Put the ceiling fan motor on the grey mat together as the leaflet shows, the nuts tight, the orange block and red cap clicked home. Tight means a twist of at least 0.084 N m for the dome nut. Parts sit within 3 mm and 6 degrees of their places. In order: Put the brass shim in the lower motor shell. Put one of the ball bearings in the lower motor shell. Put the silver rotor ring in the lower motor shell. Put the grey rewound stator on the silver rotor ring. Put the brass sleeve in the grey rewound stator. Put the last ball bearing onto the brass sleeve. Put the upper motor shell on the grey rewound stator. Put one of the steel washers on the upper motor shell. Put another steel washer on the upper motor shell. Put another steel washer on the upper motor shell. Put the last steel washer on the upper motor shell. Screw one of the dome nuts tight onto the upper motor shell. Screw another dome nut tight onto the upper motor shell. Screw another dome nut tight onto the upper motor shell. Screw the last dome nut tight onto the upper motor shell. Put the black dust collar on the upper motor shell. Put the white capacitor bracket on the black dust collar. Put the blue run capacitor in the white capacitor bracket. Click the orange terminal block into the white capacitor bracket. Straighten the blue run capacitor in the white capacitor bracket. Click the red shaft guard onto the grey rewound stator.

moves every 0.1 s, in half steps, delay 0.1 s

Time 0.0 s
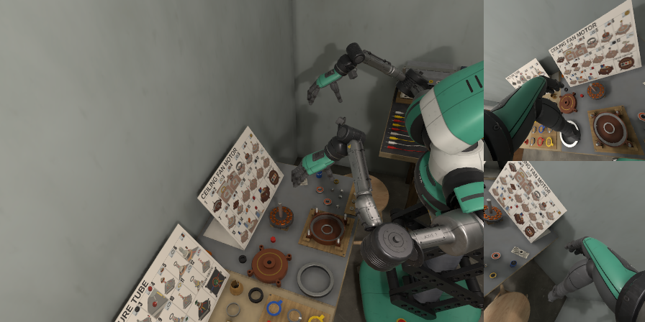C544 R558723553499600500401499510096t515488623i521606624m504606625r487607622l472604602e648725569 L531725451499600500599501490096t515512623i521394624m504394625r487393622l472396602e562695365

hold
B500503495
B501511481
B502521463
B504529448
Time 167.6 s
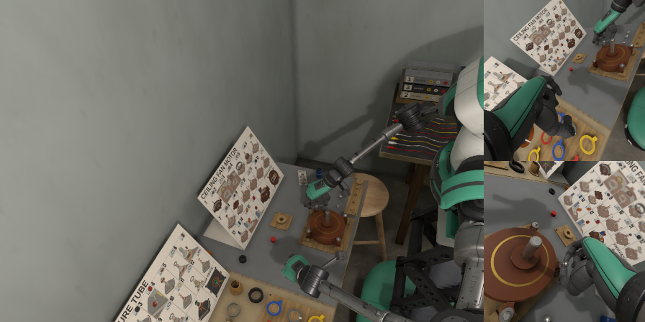C544 R537793474501600500400501505001t518535606i518560607m507543566r490540559l479540553e633728519 L515760384515599509552500415031t516485607i516422608m506456575r490460566l478461559e576683305

R503496497503614500500
R502496496503610500500m500501498r500501499l500501499e462538408
R502496496503588500500t501507497i501492496m500501499
R499496498503516500500t500502499i500498499m500500501
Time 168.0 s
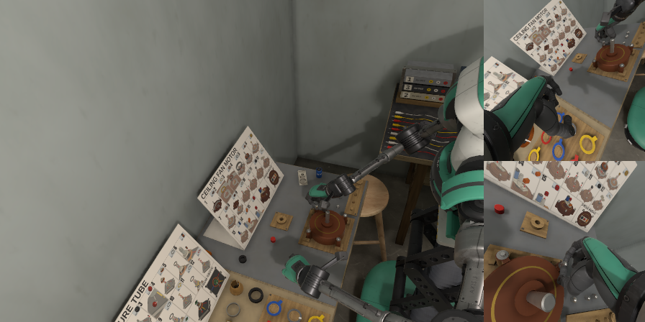C544 R537793474500600499434500575001t518536606i519560608m507544563r490542557l478541551e630739501 L515761384515599509552500415031t516485607i516422608m506456575r490460566l478461559e576683305

R497498500502444499500t500499500i500501500r500499501l500499501
R498498501500404500500t500498500i500502500e532468582
R500498503499390498500
R498498501499386498500
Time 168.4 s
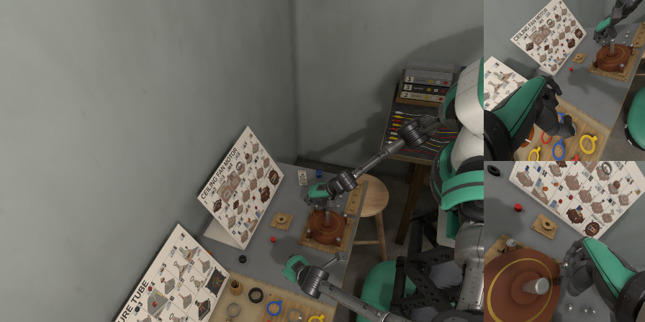C544 R537793473500600501410500543004t518534606i518561608m507544564r490541557l478541552e632737506 L516760384514599509552500415031t516485607i516422608m506456575r490460566l478461559e576682305

R499500498497390500500
R498500501498400501500
R497498503498410501500
R497498503497416500500
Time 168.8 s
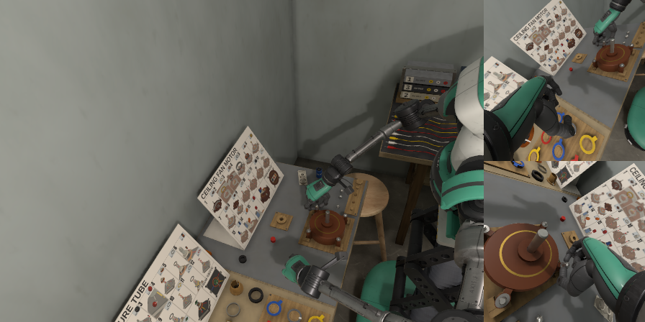C544 R537793473500600502405501468005t518533606i518562608m507544564r490541557l478541552e632726520 L515761384515599509552500415031t516485607i516422608m506456575r490460566l478461559e576682305

R497498503497420500500e456458509
R496500501498420501500i500499500m500499502r500500502l501500502
R497498500498426501500i501495500m499500510r500499509l501498508
R497498497497438500500
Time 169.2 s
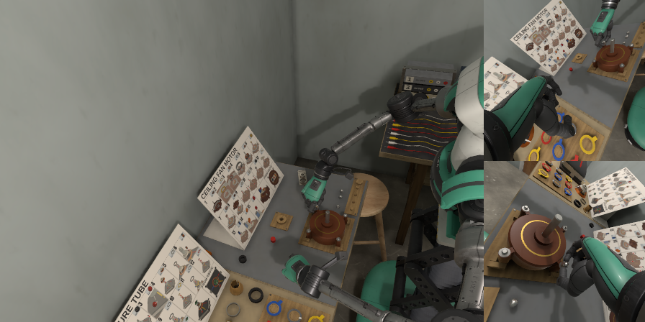C544 R536793473500600501439501420004t518533606i518561608m507543566r490541559l478540553e624718522 L515760384514599509552500415031t516485607i516422608m506456575r490460566l478461559e576682305

R499498498497472500500i500499500
R500498500500514500500t500506497i500497497m500501500r500501500l500501500
R503500503502548499500t501511495i501493495m501500497r500500497l501500497
R503500500502568499500t501512495i501491495l501500497e536504522
